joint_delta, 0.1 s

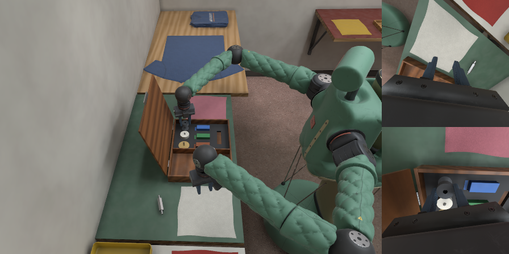R joints 93 39 -91 98 -88 91 -47, 815 -150 63, 0 0 -100, -96 -27 0, 38. L joints 132 61 -123 111 -71 87 -26, 695 379 201, 0 0 -100, 94 34 0, 38. Torso joints 498. Base. Camera 689 1015 1189, 6 -71 -70, -100 -5 -3

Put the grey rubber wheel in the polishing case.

R497500499501497497501490 B500500500
